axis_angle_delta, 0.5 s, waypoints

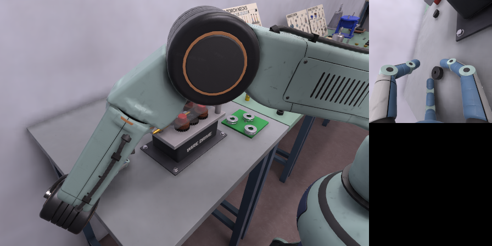R 538 269 30, 67 -68 -30, -21 22 -95, 49, tips 0 -33 147, 28 15 149, -29 16 149. Base. Camera 68 484 467, 54 -60 -59, -73 -68 3

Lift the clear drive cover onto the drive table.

position: 0.0 0.0 2.4; rotation: 0.63 0.77 0.00 1.6; gripper: 5.0; thumb: 0.0 0.0 0.0; index: 0.0 0.1 -0.2; middle: 0.0 0.1 -0.1
base: 0.0 0.0 0.0
